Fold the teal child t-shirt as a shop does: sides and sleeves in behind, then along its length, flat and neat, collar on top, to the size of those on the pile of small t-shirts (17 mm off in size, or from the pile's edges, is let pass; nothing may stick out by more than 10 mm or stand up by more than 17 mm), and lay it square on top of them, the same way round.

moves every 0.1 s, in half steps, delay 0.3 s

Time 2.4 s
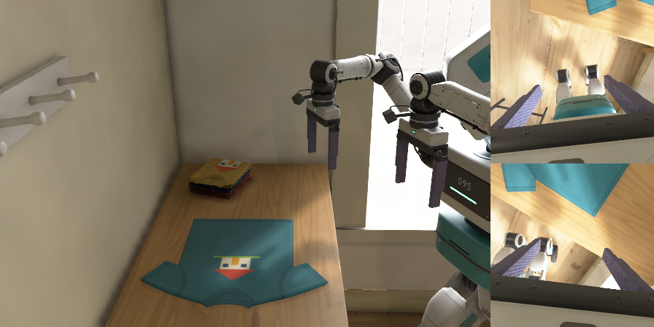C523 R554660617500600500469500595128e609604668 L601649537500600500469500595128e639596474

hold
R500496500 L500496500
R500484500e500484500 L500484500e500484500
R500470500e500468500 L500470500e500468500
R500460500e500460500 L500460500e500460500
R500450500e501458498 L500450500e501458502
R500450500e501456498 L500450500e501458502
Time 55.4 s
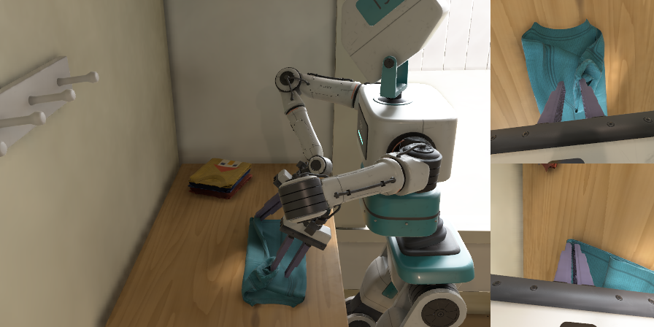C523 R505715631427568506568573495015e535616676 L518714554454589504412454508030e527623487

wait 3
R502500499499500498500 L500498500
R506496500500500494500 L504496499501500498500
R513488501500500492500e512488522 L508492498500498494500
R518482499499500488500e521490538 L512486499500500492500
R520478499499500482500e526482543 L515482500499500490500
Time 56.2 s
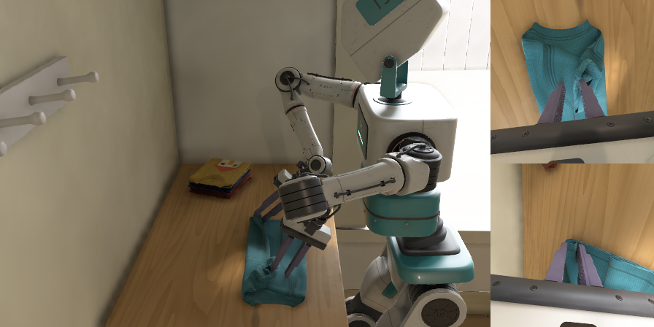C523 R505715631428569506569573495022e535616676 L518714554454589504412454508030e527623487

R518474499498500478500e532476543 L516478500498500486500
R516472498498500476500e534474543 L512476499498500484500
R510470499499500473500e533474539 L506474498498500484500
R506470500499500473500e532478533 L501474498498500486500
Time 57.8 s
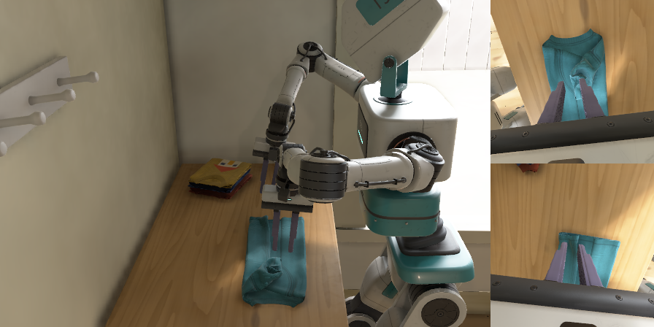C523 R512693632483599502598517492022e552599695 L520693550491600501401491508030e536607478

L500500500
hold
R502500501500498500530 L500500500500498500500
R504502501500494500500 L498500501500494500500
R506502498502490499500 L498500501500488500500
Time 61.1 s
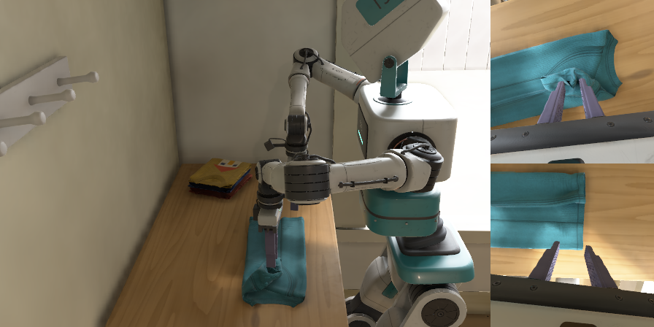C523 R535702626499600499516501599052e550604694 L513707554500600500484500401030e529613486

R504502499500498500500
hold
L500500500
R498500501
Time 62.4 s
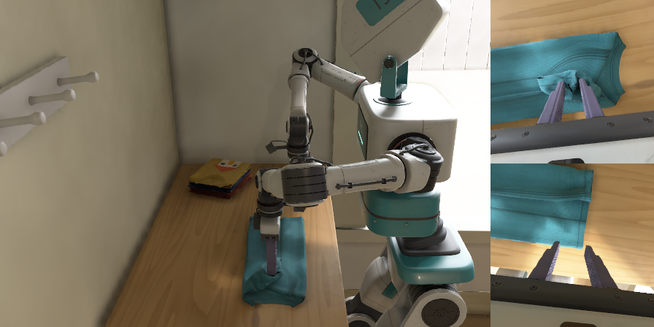C523 R537703625499600500508500600052e549603693 L513713554500600500492500400030e528615487

hold
hold
hold
L500500500500500500493
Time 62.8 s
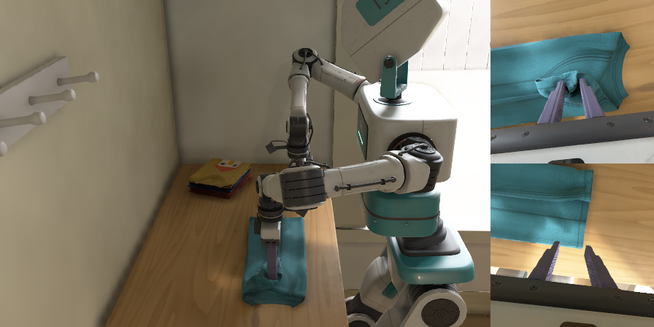C523 R537703626499600500508500600052e549603693 L513716554500600500492500400030e527617488

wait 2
L500500500500500500504
L500500500500500500504
L500500500500500500504
L500500500500500500504
hold
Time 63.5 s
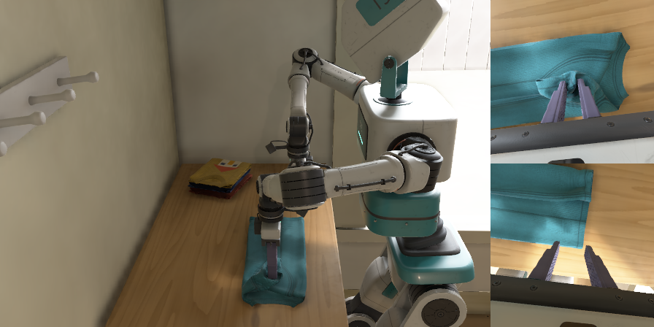C523 R537703625499600500508500600052e549603693 L513716554500600500492500400024e527617488

L500500500500500500493
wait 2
L500500500500500500504
hold
L500500500500500500497
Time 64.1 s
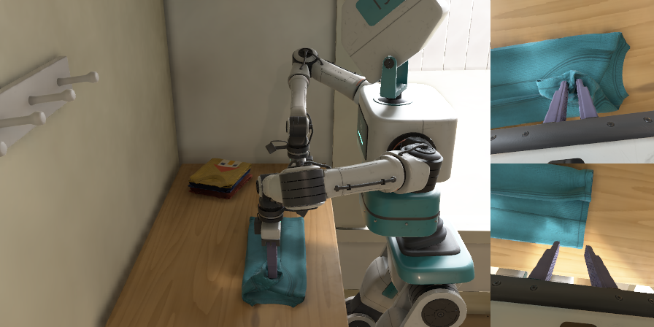C523 R537703625499600500508500600052e549603693 L513716554500600500492500400018e527617488

hold
hold
hold
hold
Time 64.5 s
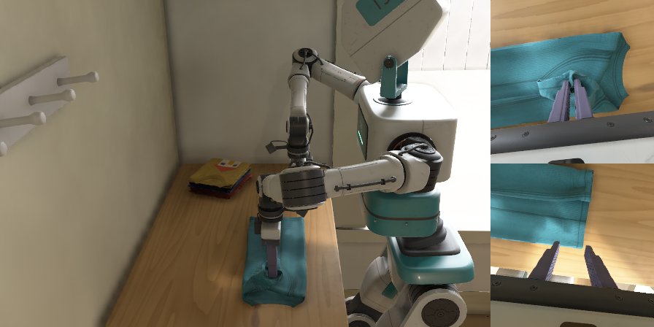C523 R537703625499600500508500600052e549603693 L513716554500600500492500400012e527617487

L500500500500500500497
hold
hold
hold
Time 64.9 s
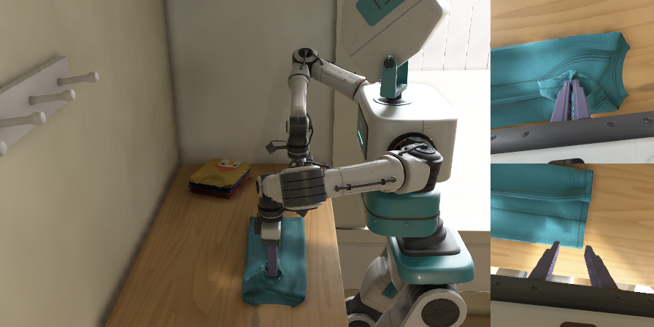C523 R537703625499600500508500600052e549603693 L513716554500600500492500400005e527617487

hold
L500502500500500500504
hold
L500500500
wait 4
L500496500501500502500
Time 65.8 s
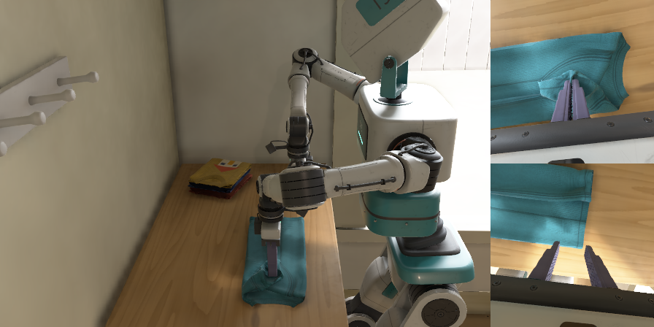C523 R537703626499600500508500600052e549603693 L513716554500600500492500400004e527617488

L502490499501500504500
L504484499500500506500
L506478498500498508500
L508476500501500510500
L512478499501500510500
L512482497501500512500
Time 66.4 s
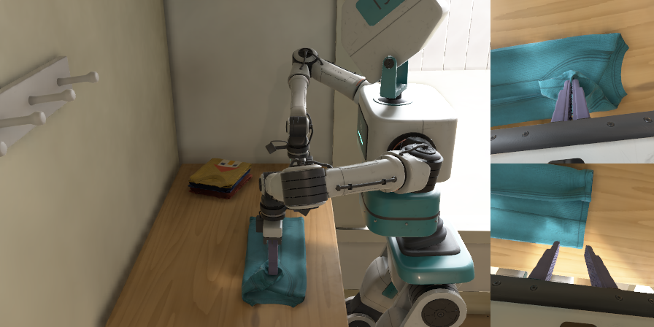C523 R537703625499600500508500600052e549603693 L514714554497600500492500400004e528616487

L514490496501500512500
L516494498499500513500
L516496498499500513500e501490502
L518496497501500510500
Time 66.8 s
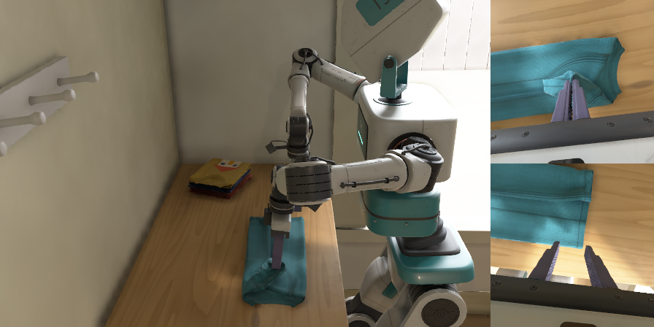C523 R537703626499600500508500600052e549603693 L516709554489599501492500400004e530613484

L520498497501500510500
L520500497501500512500
L520502497501500512500
L518508497501500510500
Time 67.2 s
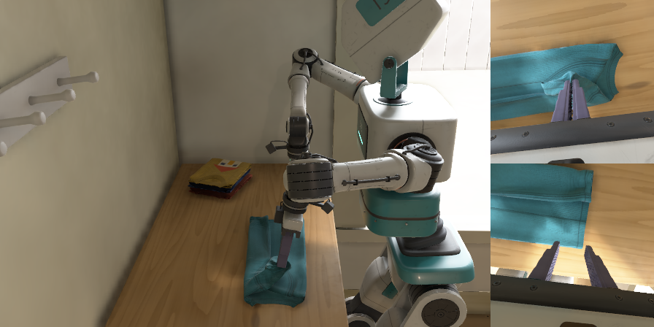C523 R537703626499600500508500600052e549604693 L520708553479598501492500400004e530611484

L516512498501500510500
L514512498501500510500
L510510499500500508500
L506508500
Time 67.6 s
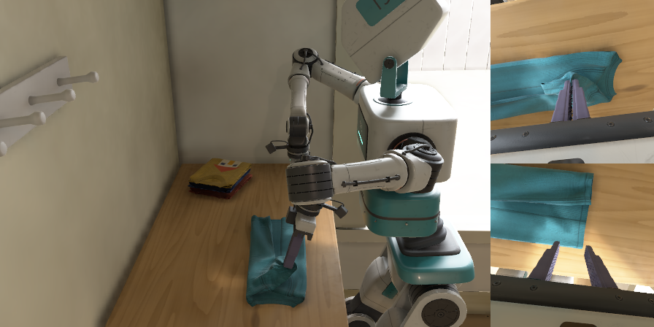C523 R537703625499600500508500600052e549604693 L524709552471596502492500400004e530613484

L504508499501500502500
hold
hold
hold
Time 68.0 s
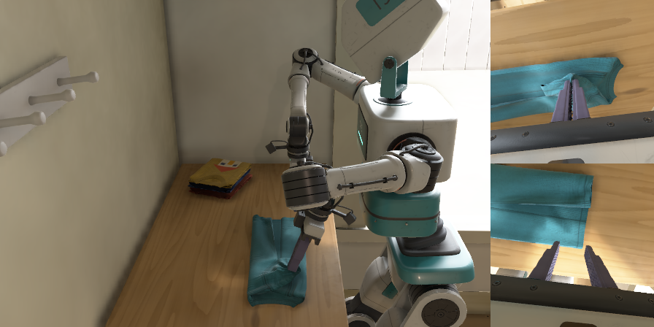C523 R537703626499600500508500600052e549604693 L526711552465594502493500400004e528616486

hold
L498496501
L494492500499500498500e502484499
L490488501498500494500
L486486502500500492500
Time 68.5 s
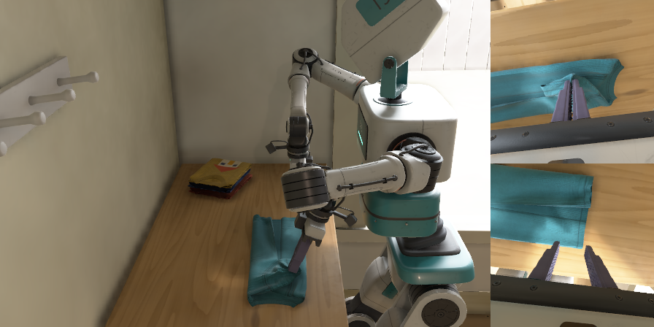C523 R537703626499600500508500600052e549604693 L527711552465593503492500400004e528617486

L480484501500500492500
L475482500499500490500
L474482503499500490500
L474486503499500490500
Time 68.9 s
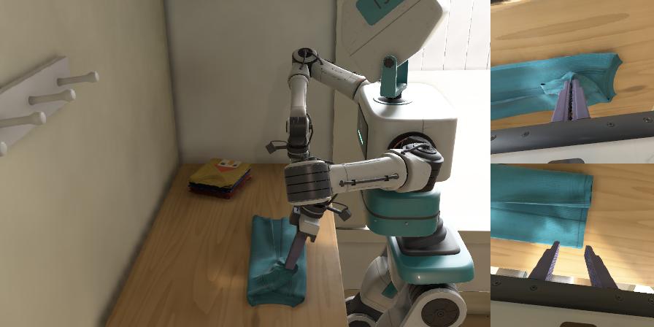C523 R537703626499600500508500600052e549603693 L524709552469595502493500400004e529613485

L472486503499500490500
L472488503500500492500
L474490503500500492500
L474492503500500492500
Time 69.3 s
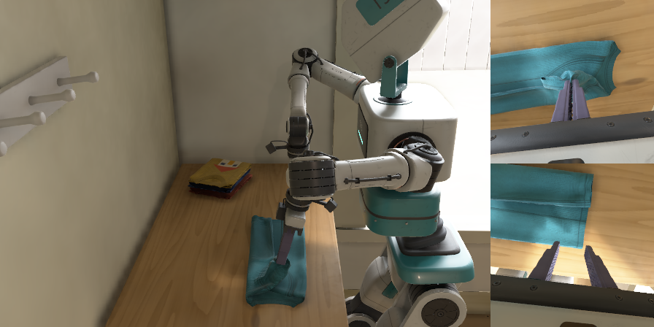C523 R537703626499600500508500600052e549603693 L518705553477597502492500400004e531610483

L476494502500500494500e498494509
L482496501500500494500
L488496501
L492498500499500498500
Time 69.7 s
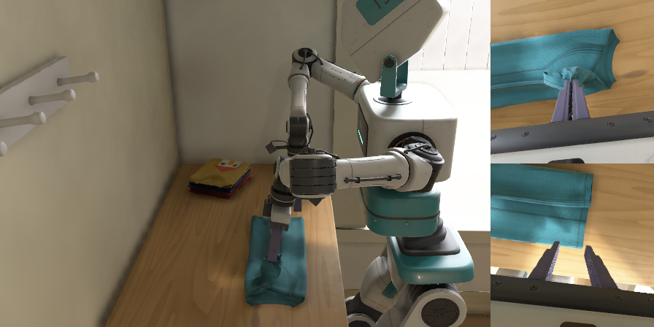C523 R537703625499600500508500600052e549603693 L512703554483599501492500400004e531609483

hold
hold
hold
hold
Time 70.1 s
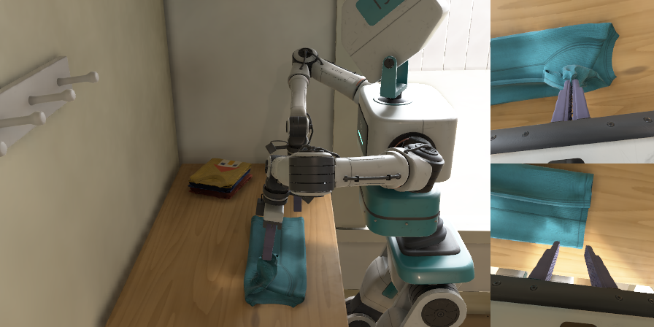C523 R537703625499600500508500600052e549603693 L509702554486599501492500400004e531608484

L492502500499500498500
L484502500499500496500
L477502500499500496500
L473500499500500494500
L473502499500500494500
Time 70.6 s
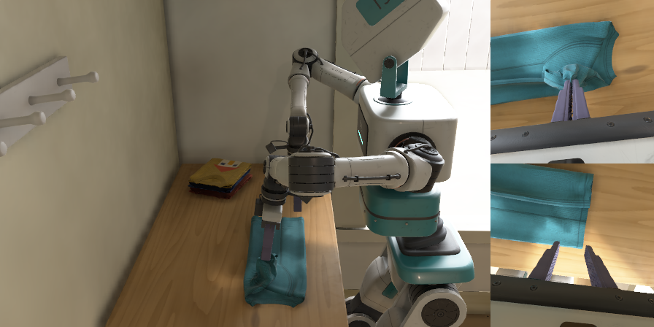C523 R537703625499600500508500600052e549603693 L508702554487599501492500400004e531608484

L477504498500500494500
L487504497
L498504499
L512506499500500506500
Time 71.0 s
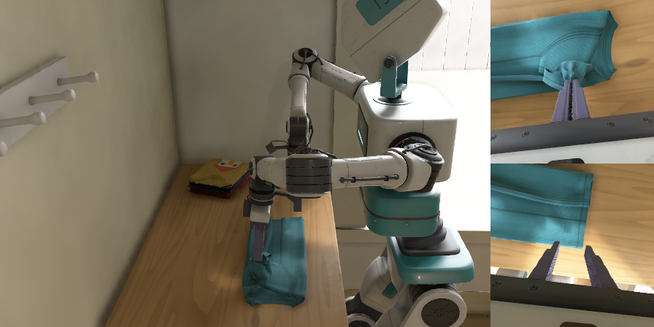C523 R537703625499600500508500600052e549603693 L503703554492600501492500400004e530609486

L524508498501500510500
L531506498501498510500
L531506498500498508500
L528510497500500508500e503494497
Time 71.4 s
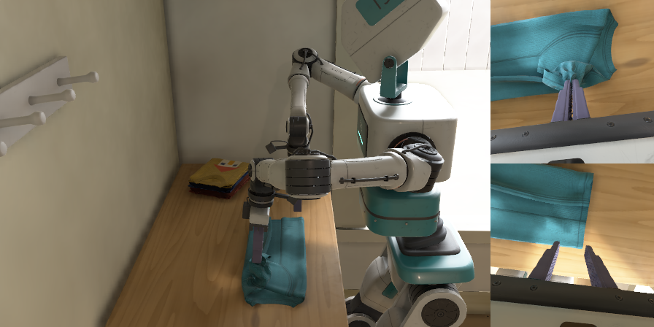C523 R537703626499600500508500600052e549603693 L504704553490599501492500400004e530610486

L524512498501500510500
L520510499501500510500
L518512499501500510500
L516512500501500510500
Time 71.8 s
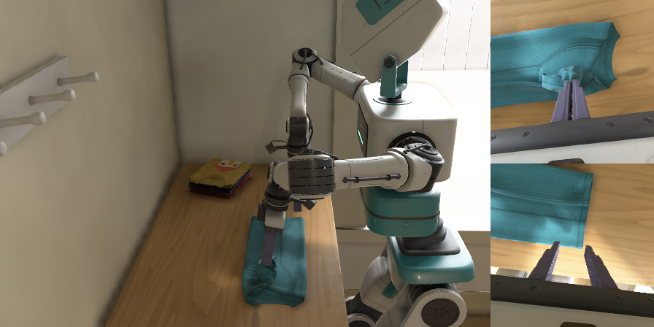C523 R537703626499600500508500600052e549603693 L510706553482598501493500400004e531609484

L516514500501500510500
L516514498501500510500
L514514498501500510500
L512516499501500510500
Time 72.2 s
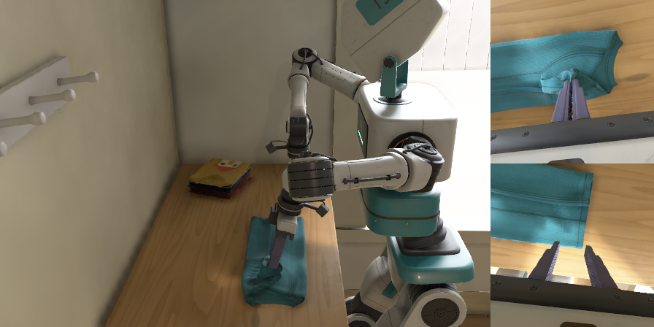C523 R537703626499600500508500600052e549603693 L514709552474597502493500400004e531611484

L513516501500500508500
L510514499500500506500
L504510501502500506500
L502508501501500504500
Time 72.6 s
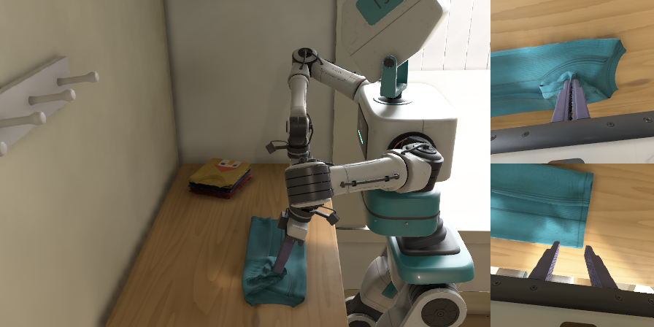C523 R537703625499600500508500600052e549603693 L517712552467594502493500400004e530614484

L502504499
L502502499501500502500e499496502
hold
hold
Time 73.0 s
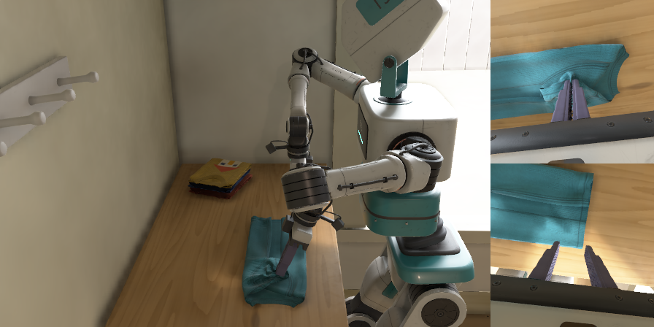C523 R537703625499600500508500600052e549603693 L518714552463593503493500400004e529617485

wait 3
L500500500500500500540
L500500500500500500540
L500500500500500500540
L500500500500500500540
L500500500500500500540
L500500500500500500533
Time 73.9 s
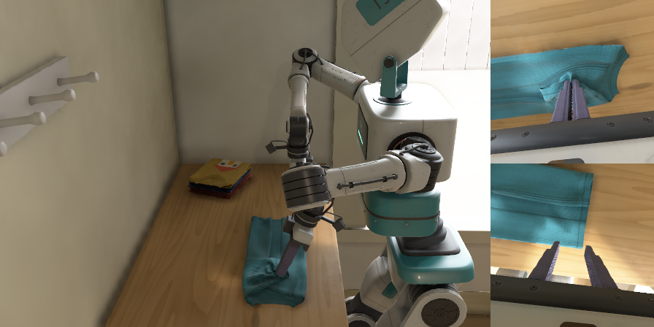C523 R537703625499600500508500600052e549603693 L518714552463593503493500400004e528617486

hold
hold
hold
hold
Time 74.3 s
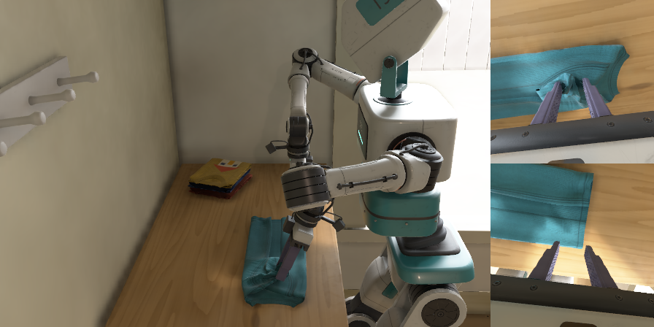C523 R537703626499600500508500600052e549603693 L518714552463593503493500400044e528617486

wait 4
L500498500
L502494499499500496500
L504486499498500492500
L506480500499500490500
L508474500500500485500
